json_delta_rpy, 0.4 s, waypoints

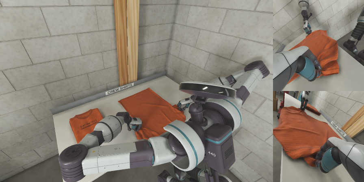R 440 -380 20, 5 3 -100, 69 72 5, 0, tips 22 52 150, 30 69 153, 5 68 152. L 471 187 42, 1 0 -100, 0 100 0, 0, tips 20 -53 151, 29 -66 154, 6 -67 153. Base. Camera -85 572 1004, 66 -44 -61, -54 -84 2

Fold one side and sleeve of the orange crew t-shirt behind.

{"right": {"position": {"x": 1.4, "y": -3.4, "z": 11.4}, "rotation": {"roll": -0.1, "pitch": 0.2, "yaw": 0.0}, "thumb": {"thumb_x": 1.1, "thumb_y": 15.7, "thumb_z": -6.2}, "index": {"index_x": -1.0, "index_y": -13.8, "index_z": -4.9}, "middle": {"middle_x": 1.0, "middle_y": -4.0, "middle_z": -1.0}}, "left": {"position": {"x": 3.9, "y": 1.7, "z": 0.0}, "rotation": {"roll": 0.0, "pitch": -0.1, "yaw": -4.1}, "thumb": {"thumb_x": 4.6, "thumb_y": -17.6, "thumb_z": -7.0}, "index": {"index_x": 0.3, "index_y": 12.8, "index_z": -5.0}, "middle": {"middle_x": 0.7, "middle_y": 4.5, "middle_z": -2.3}}, "base": {"forward": 0.1, "left": 0.0, "turn_left": 0.0}}
